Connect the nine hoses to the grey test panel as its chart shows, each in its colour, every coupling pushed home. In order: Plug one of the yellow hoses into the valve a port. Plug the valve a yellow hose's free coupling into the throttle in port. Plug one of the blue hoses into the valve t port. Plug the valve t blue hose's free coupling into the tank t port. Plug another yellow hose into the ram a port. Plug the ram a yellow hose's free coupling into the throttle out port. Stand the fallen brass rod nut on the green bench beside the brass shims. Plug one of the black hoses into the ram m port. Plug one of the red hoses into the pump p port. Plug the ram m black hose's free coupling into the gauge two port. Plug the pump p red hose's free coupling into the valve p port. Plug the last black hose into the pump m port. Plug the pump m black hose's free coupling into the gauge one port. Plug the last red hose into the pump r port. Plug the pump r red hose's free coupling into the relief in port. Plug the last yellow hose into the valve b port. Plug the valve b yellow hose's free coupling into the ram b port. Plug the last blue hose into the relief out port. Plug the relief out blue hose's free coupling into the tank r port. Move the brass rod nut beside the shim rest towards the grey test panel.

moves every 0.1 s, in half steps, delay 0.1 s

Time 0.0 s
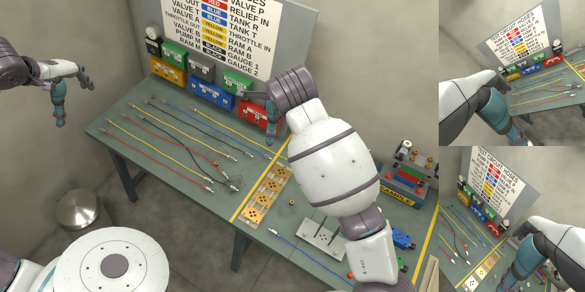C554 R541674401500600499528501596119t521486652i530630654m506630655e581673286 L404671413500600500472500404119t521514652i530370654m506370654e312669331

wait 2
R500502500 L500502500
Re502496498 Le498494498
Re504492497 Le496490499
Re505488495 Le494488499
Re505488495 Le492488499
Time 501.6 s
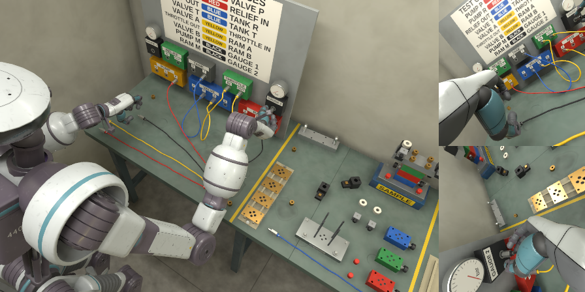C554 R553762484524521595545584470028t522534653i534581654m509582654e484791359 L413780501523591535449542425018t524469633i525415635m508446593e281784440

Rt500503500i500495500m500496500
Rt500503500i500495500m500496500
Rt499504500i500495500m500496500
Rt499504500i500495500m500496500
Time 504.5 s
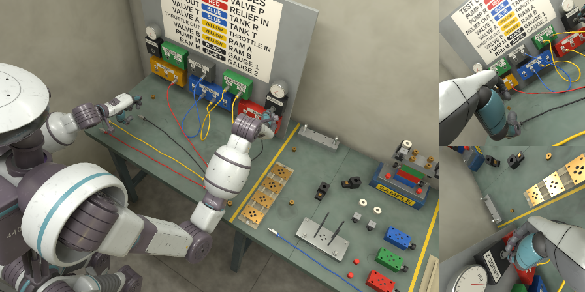C554 R554762484522516596533592477000t521553651i534571654m510572654e480792362 L413780500523591535449542425018t524469633i525415635m508446593e281784440

R507500519484500476500
R509500519482500475500
R509500521482500475500
R509502521486500478500
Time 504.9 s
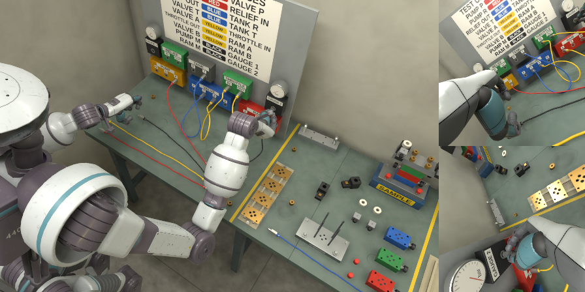C554 R554762484524521595542586471000t521553651i534571654m509572654e484791360 L413780500524591535449543425018t524469633i525415635m508446593e281784440

R511504520499500496500
R511504517510500515500
R513506518518500523500e491502518
R513506520518500523500e492500515
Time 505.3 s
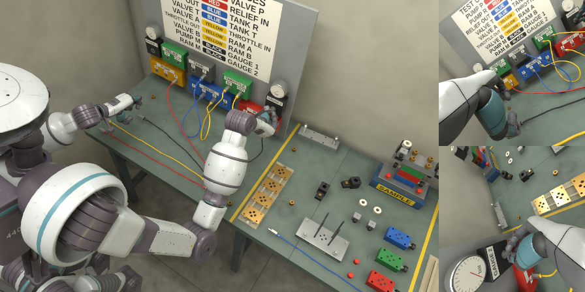C554 R554762485526524594549580466000t521553651i534571653m509572654e485790361 L413780500523591535449542425018t524469633i525415635m508446593e281784440

R512506522505500507500
R512504524494500491500
R510504525494500489500
hold
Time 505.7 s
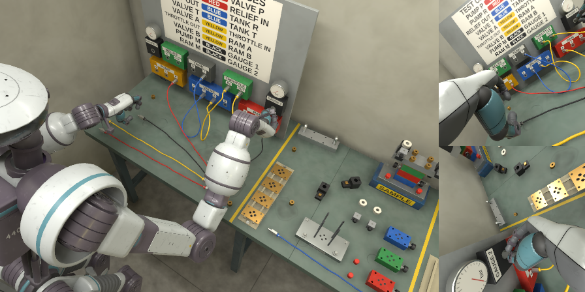C554 R555762485524521595542586470000t521553651i534570653m509572653e484790362 L413780500524590535449543425018t524469633i525415635m508446593e281784440

hold
R509506517
R504506510
R499506504
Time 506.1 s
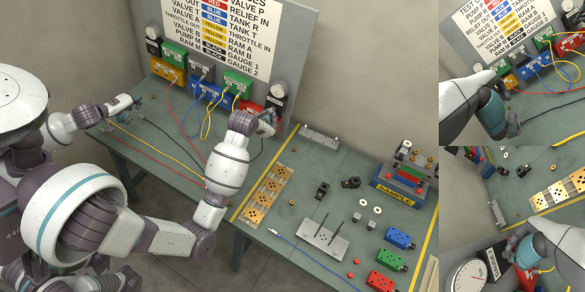C554 R555762485525522594544584469000t521553651i534571653m509572653e484790361 L413780500523591535449542425018t524469633i525415635m508446593e281784440

R494506501
R494504501
R496504501
hold
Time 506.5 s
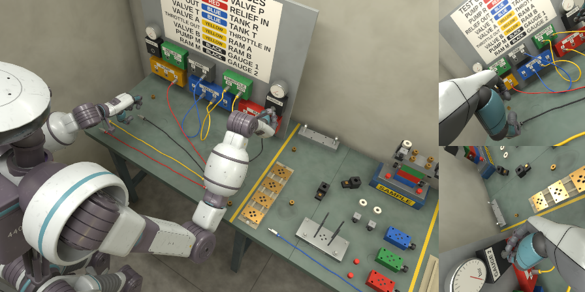C554 R554762485525521595544584470000t522553651i535571654m510572654e484791361 L413780501523591535449542425018t524469633i525415635m508446593e281784440

hold
R500500500500500500500
hold
hold
hold
R500500500
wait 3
R498502498t504526488
Rt502514494i498493497m499492495
R498502498498498500500t500494500i499504500m499504499
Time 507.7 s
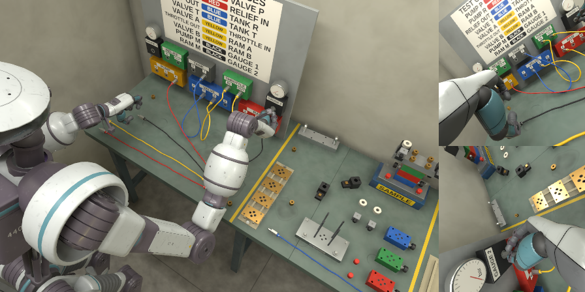C554 R554762485525521595544584470000t522553651i535571654m510572654e483791360 L413780501523591535449542425018t524469633i525415635m508446593e281784440

Rt500481502i500511501m500511500
R498502498t500479503i500512501m500511501
R500498498i499510501
R501492484t500494501i499504501
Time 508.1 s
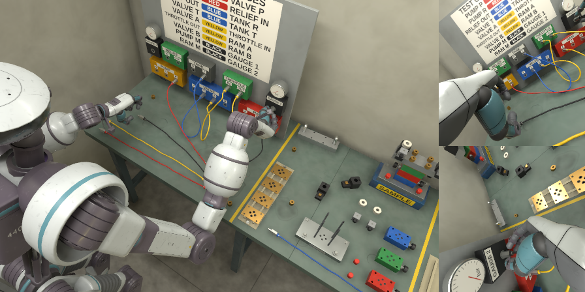C554 R554763484524521595545584470027t522535653i534582654m509582654e483791360 L413780501523591535449542425018t524469633i525415635m508446593e281784440

R504486465t499500500i499500500
R505480444500496500500t500501500i500499500
R501474429498490500500e521498442
R491478420496480501500e526494423
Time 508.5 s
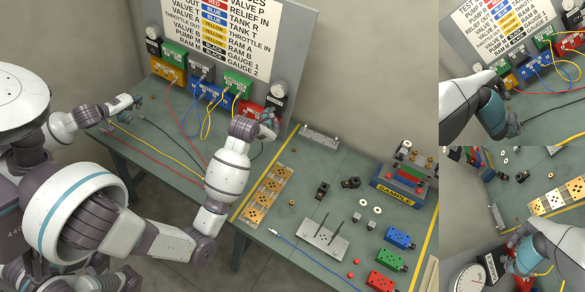C554 R555759476523522595545584470031t521532653i533583655m509584654e484791356 L413780501523591535449542425018t524469633i525415635m508446593e281784440

R485482417494470503500e527492415
R481486418494466503500e525490413
R481486420494466503500e525486415
R480484424494468501500
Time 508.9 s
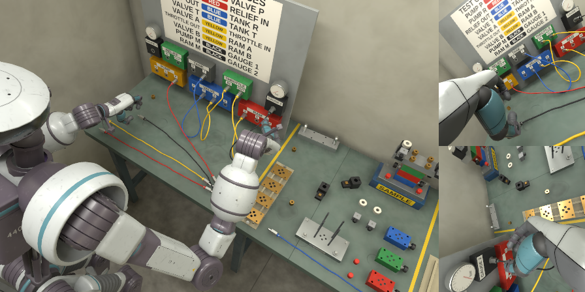C554 R551755458503525597549584477030t521532654i533583655m509584654e490790339 L413780501524591535449542425018t524469633i525415635m508446593e281784440

R481484430494470501500
R485490446496476503500
R492494463498482502500
R497498482
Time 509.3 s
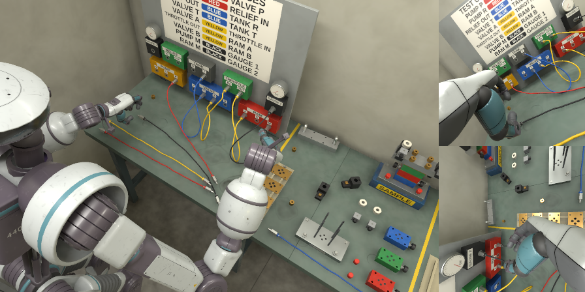C554 R546752445484528595552584484030t521532654i533583655m509584654e493787325 L413780501524591535449542425018t524469633i525415635m508446593e281784440

R499500494498496500500
hold
hold
hold
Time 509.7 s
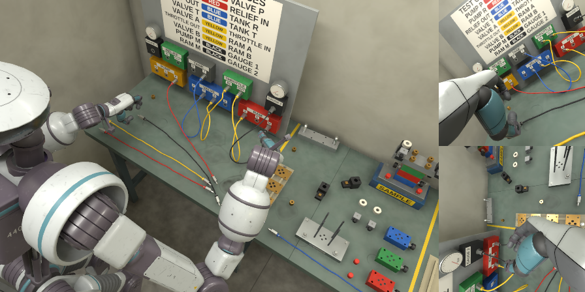C554 R546752443481529594553584485030t521532654i533583655m509584654e494786322 L413780501523591535449542425018t524469633i525415635m508446593e281784440

Rt500495501i500507502m499495497
Rt500482502i497522503m498480483
Rt500466501i494535501m498474464
Rt500461497i490536496m500479451
Rt500471496i493524495m501491459
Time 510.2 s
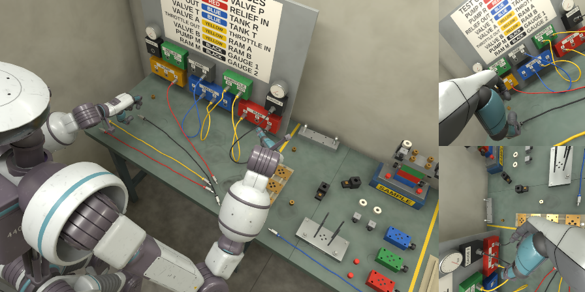C554 R546752443481529594553584485058t521508656i529613658m507559626e494786322 L413780501523591535449542425018t524469633i525415635m508446593e281784440

Rt500485497i494510496m501497480
Rm501499493
Rm500500496
hold
